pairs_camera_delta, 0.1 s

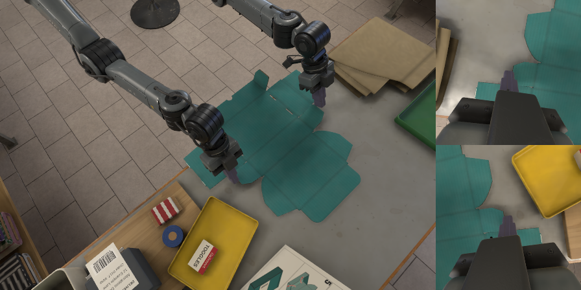R 42 91 712, 34 67 65, -76 61 -22, 0. L 315 -133 792, 36 66 66, -76 62 -21, 0. Base. Camera 722, -6 -41 -91

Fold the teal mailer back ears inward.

R: position x=+7 y=-14 z=-16 rotation rx=+0.3 ry=+0.2 rz=-0.3 | L: position x=-9 y=-1 z=-20 rotation rx=-0.2 ry=-0.2 rz=+0.4 grip=+1 | base forward=+0 left=+0 turn_left=+0.0
